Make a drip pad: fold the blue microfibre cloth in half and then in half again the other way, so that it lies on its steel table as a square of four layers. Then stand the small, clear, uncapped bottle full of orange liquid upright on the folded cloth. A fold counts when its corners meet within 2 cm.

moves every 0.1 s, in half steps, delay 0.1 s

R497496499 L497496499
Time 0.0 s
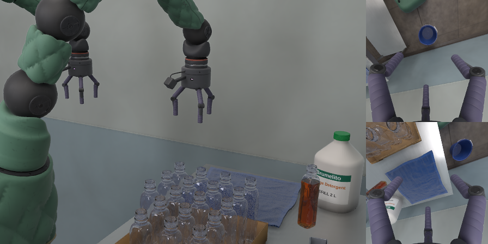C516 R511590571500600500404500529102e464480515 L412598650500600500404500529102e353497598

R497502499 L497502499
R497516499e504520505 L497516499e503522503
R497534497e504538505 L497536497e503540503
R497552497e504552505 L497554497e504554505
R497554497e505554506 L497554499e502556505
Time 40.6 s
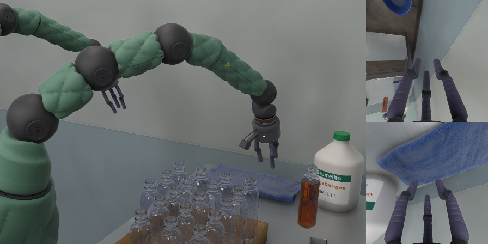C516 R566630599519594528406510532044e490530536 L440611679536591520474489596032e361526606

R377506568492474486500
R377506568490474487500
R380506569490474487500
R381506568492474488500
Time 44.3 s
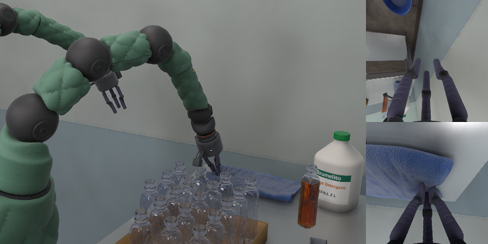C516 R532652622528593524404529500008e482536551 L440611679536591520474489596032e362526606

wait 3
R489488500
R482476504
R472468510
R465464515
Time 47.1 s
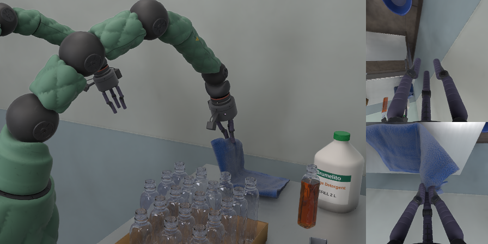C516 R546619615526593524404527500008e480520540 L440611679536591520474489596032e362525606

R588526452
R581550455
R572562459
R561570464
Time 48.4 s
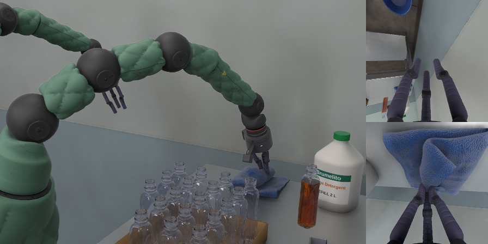C516 R569641603527593524404527500008e493539540 L440611679536591520474489596032e361525606

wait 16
R488472503
R477450508
R463424516
R453416521
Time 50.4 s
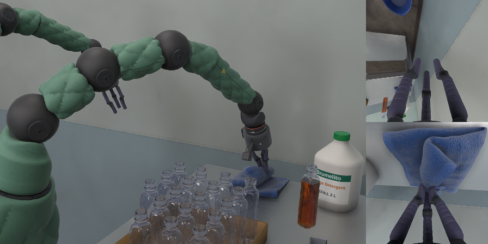C516 R568638604527593524404528500008e492536540 L440611679536591520474489596032e361525606

R445416529
R439424534
R436434537
R441448535
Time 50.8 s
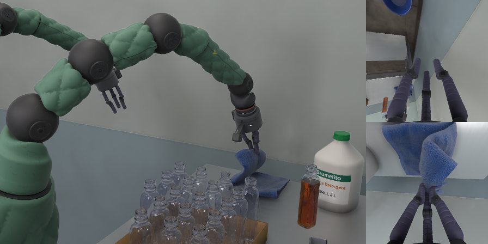C516 R559624609527593524404528500008e486526540 L440611679536591520474489596032e361525606

R478484514
R522522490
R553554472
R561568466
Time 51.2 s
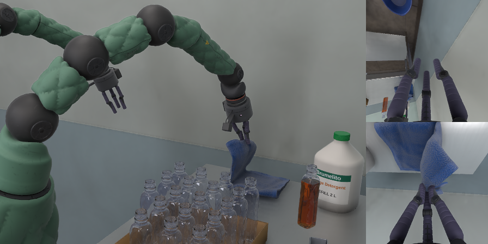C516 R554620612527593524404528500008e484524540 L440611679536591520474489596032e362525606

R552570470
R541568475
R532560479
R524552485
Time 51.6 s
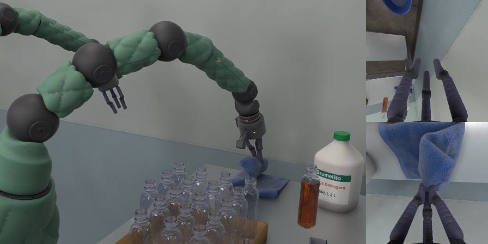C516 R565634607526593524404527500008e491536541 L440611679536591520474489596032e361525606

R513534490
hold
hold
R497496497
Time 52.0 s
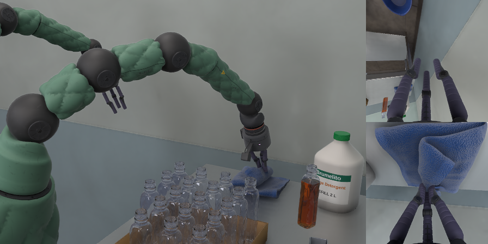C516 R568640606527593524404527500008e493539542 L440611679536591520474489596032e361525606

hold
hold
R502496495500500500532
R509496491500500500533
R521496484
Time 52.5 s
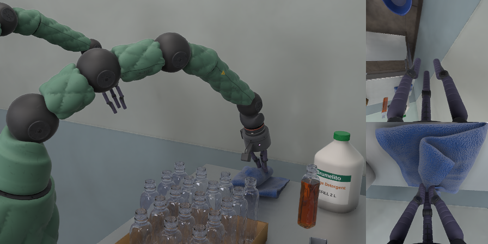C516 R568641605527593524404527500008e493540542 L440611679536591520474489596032e361525606

R532494479502500499535
R538484472
R535472467500500500517
R524450465
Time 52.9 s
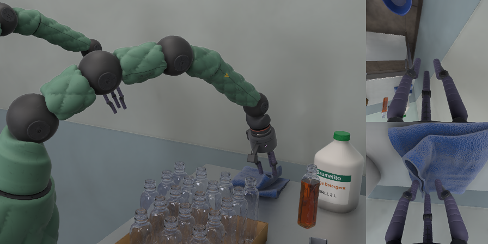C516 R573640603527593525404527500044e495541540 L440611679536591520474489596032e361525606

R511434466
R500430470
R497438473
R494460483
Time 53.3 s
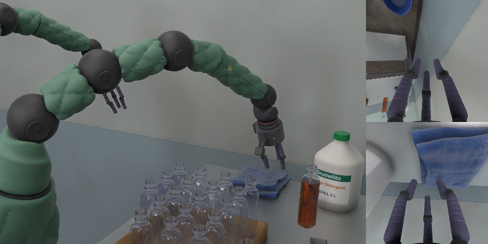C516 R576630597527593524404528500048e494535536 L440611679536591520474489596032e361525606

R497480493500500500503
hold
hold
hold
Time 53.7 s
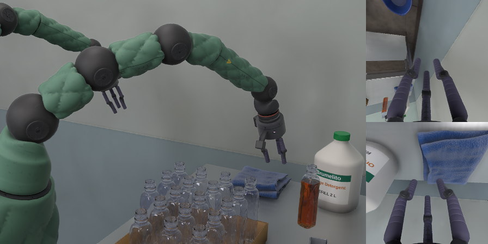C516 R576627595527593524404527500051e493533535 L440611679536591520474489596032e361526606

R497494497
hold
hold
hold
R497500493492494497497
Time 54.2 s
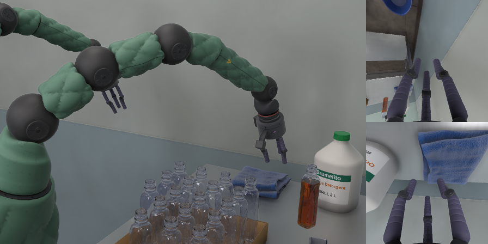C516 R576627595527593524404528500051e493533535 L440611679536591520474489596032e361525606

R493506485486486493500
R491510480478478490500
R489512476474474490500
R489514474469472490500
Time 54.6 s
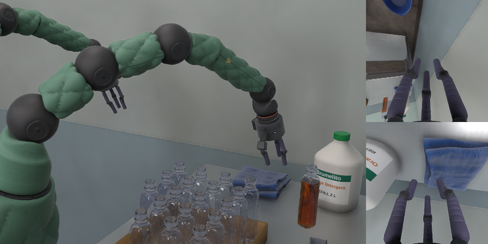C516 R576628593528594519405531489048e493533535 L440611679536591520474489596032e361525606

R489516474469472490497
R489516474468470488500
R490514474468470488500
R490512474468472488500
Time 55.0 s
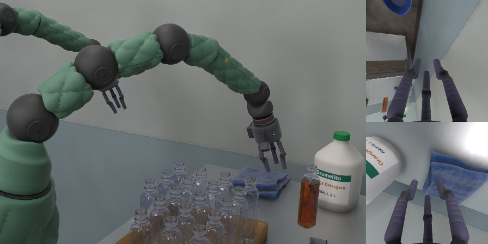C516 R574632588533594505412533465045e492533537 L440611679536591520474489596032e361525606

R490514474471474489497
R490512478474476490500
R494508481478478490500
R494502487484486494500
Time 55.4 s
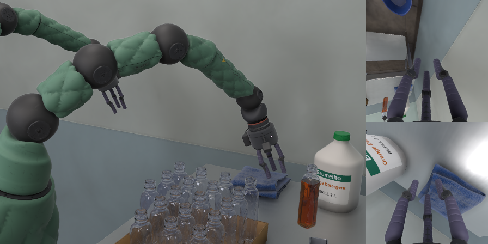C516 R573635585538592496420531449042e491534538 L440611679536591520474489596032e361525606

hold
hold
hold
R496510500
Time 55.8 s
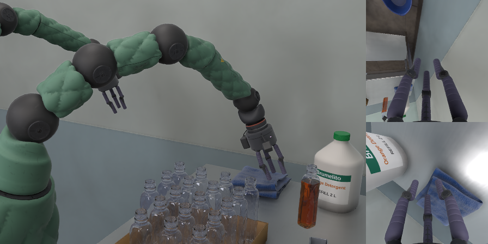C516 R573635584540591493423530444042e491534539 L440611679536591520474489596032e361525606

R492522501
R491534504
R491536504
R491536504
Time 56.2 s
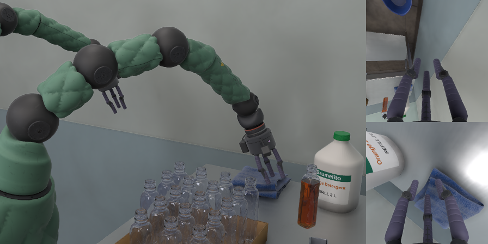C516 R572640585540591493423529444042e492537540 L440611679536591520474489596032e361525606

R491532504500500500491
R490520502
R488508499500500500481
R487500495
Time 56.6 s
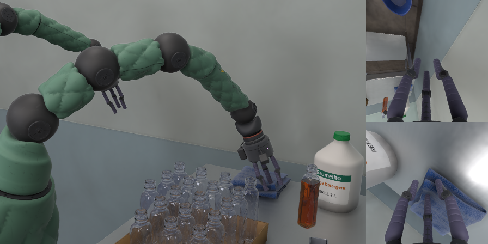C516 R571645585540592493423529444036e492539541 L440611679536591520474489596032e361525606

R489496494502500499477
R489496494
R489498494500500500492
R489498494500500500493
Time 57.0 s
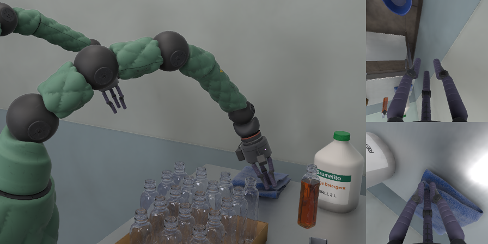C516 R570645585540591494423530444013e492538541 L440611679536591520474489596032e361525606

R489498494500500500494
hold
hold
hold
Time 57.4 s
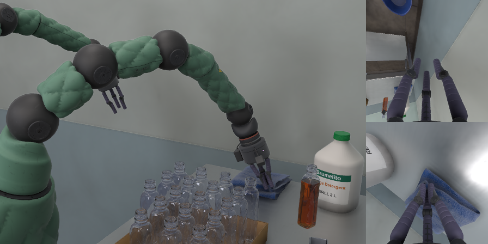C516 R569646584540591493423530444006e491538540 L440611679536591520474489596032e361525606

hold
R497490497
R496484495500500500520
R494482492
R493484490
R492486488
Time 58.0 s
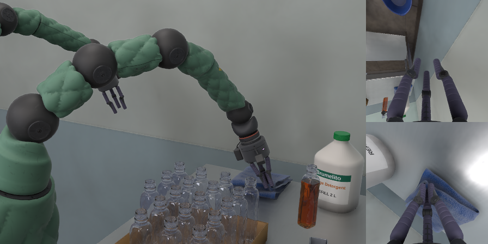C516 R568644583540591493423530444014e491536539 L440611679536591520474489596032e361525606

R493482490500500500511
R494468492
R492454492500502500506
R489440490502506505500
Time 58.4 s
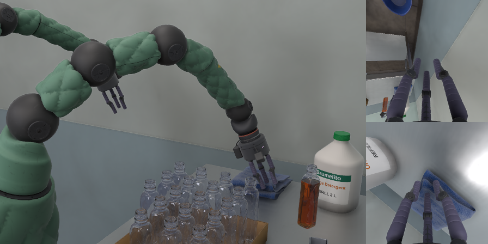C516 R568641582540592493423530444034e490532538 L440611679536591520474489596032e361525606

R483432486506512513504
R477430482506518519500
R473434479508520523503
R474442481507520521500
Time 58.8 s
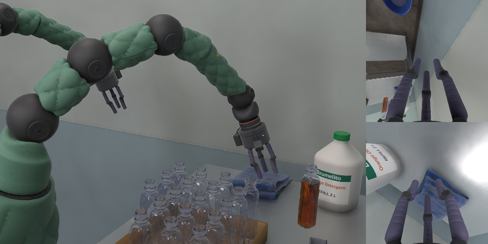C516 R565630579533594493417525450044e488526534 L440611679536591520474489596032e361525606

R477454484506516519500
R484470489
R490484493502504505500
R495492498501502502500
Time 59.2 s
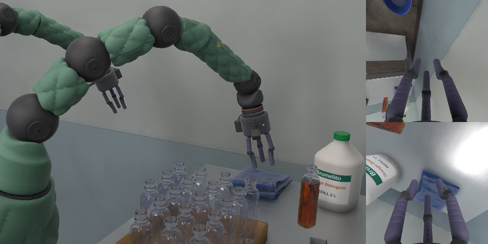C516 R562624577523597494411518459046e487523532 L440611679536591520474489596032e361526606

hold
hold
hold
R497492499 L497492497
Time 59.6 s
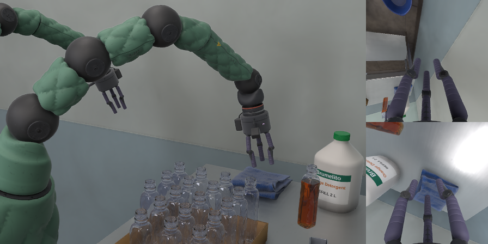C516 R562623577522597494410518459046e487523532 L440611679536591520474489596032e361526606

R497480499e504490505 L497480497e503492503
R497462497e503472503 L497462497e505474502
R497444497e503456503 L497442499e505458502
R497432497e501448502 L497432499e504450500
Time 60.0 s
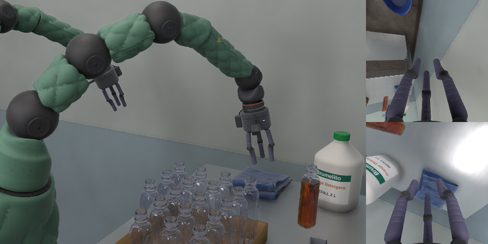C516 R562619577522597494411518459046e487518532 L440606679536591520474489596032e361521606

R497434497e503448503 L497434499e505450502
R497436499e504448505 L497436499e505450502
R497440499e504450505 L497440497e505452502
R497446499e504456505 L497448497e503456503
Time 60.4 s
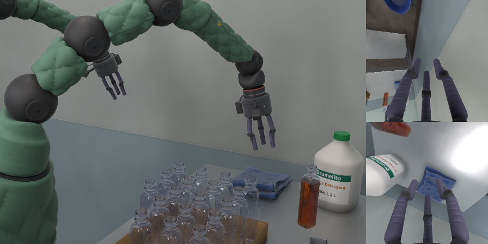C516 R562609577522597494411518459046e487510532 L440596679536591520474489596032e361513606

R497460499e507464506 L497462497e505464506
hold
hold
hold
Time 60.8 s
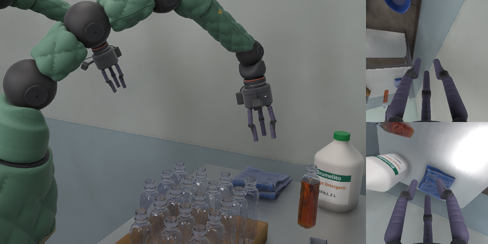C516 R562604577522597494410518459046e487502532 L440591679536591520474489596032e361505606

hold
hold
hold
R511494475502500504500
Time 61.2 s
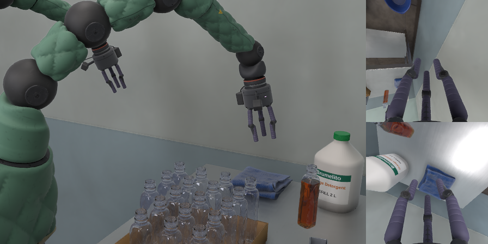C516 R562604577522597494411518459046e487502532 L440591679536591520474489596032e361505606

R528494450503500507503
R550492421503500512500
R563490402505500515506
R569490390506500517500
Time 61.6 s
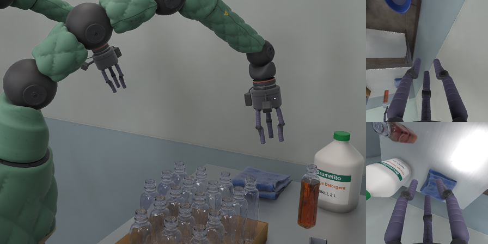C516 R568603569518598495410514459046e489503529 L440591679536591520474489596032e361505606

R570488388506500517503
R569490390504500518500
R568490393504500518500
R560492408504500514500
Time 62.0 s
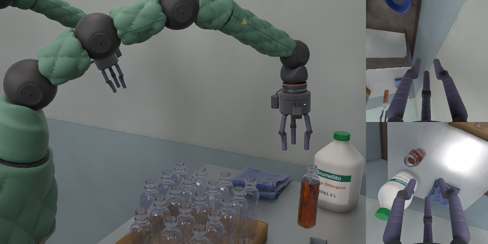C516 R580602550507600498409505460053e497511523 L440591679536591520474489596032e361505606

R545492425503500512500
R525492454
R509494476501500502503
R499494492500500500503
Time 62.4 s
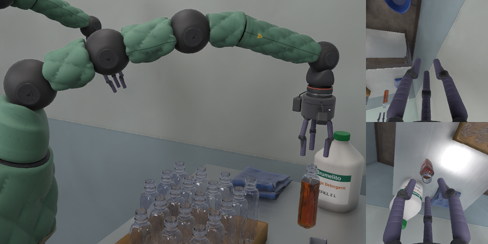C516 R589601538500600500409500460053e504525519 L440591679536591520474489596032e361505606

R497494497499500498503
R495496498500500500503
R497498499500500500503
hold
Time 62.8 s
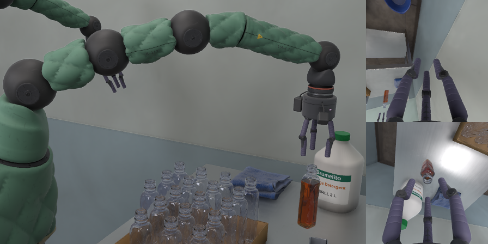C516 R589601538500600500409500460056e504525518 L440591679536591520474489596032e361505606

hold
R495496498
hold
hold
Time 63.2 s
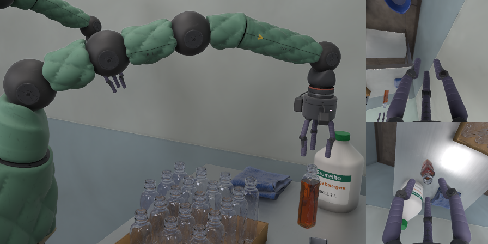C516 R589601538500600500409500460056e504525519 L440591679536591520474489596032e361505606

hold
hold
hold
R493496499
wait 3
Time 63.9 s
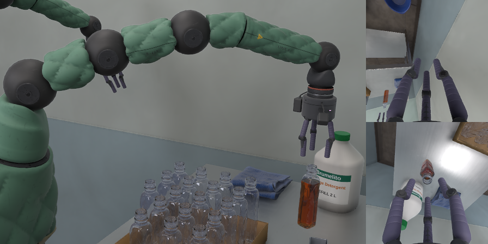C516 R588602538500600500409500460056e504524518 L440591679536591520474489596032e361505606

hold
R494514501500500500497
R493534503500500500495
R491552504
R495552502
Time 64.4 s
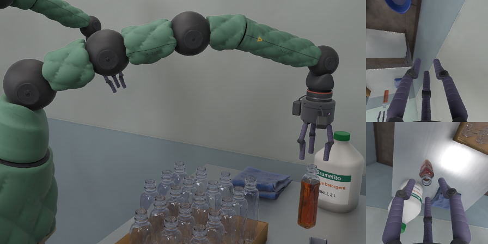C516 R588605539499600500409500460056e504525519 L440591679536591520474489596032e361505606

R496550500
R496542500
R495526498
hold
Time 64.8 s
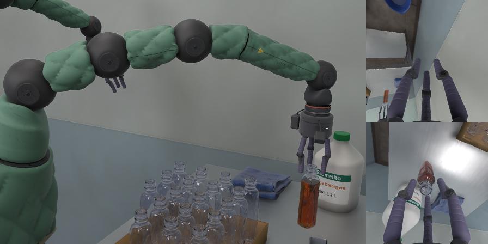C516 R588615539499600500409499460051e505530519 L440591679536591520474489596032e361505606

hold
R497496499501500497471
hold
R496496500500500500500
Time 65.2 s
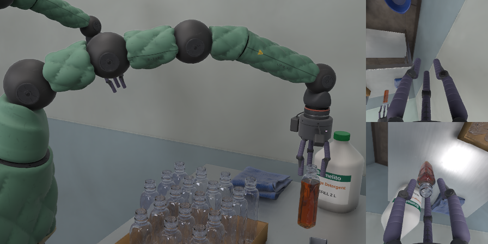C516 R588615539500600500409500460051e505530519 L440591679536591520474489596032e361505606

R495496498
hold
hold
hold
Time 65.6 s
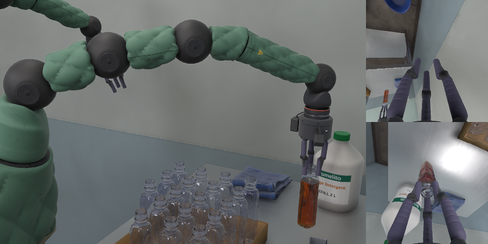C516 R588615539500600500409500460027e505530519 L440591679536591520474489596032e361505606

hold
R495472498
R496448500
R497424503
